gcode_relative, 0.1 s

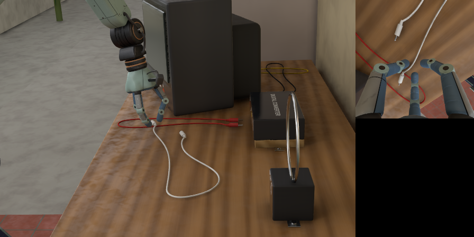R 429 250 42, 20 -12 -97, -94 -29 -16, 28, tips 0 -22 146, 19 11 147, -19 11 147. Base. Camera 649 -1134 569, -10 93 -35, 99 8 -6

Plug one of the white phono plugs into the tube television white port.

G91 G1 X0.9 Y-0.9 Z-6.2 A0.0 B0.0 C0.0 S27.7
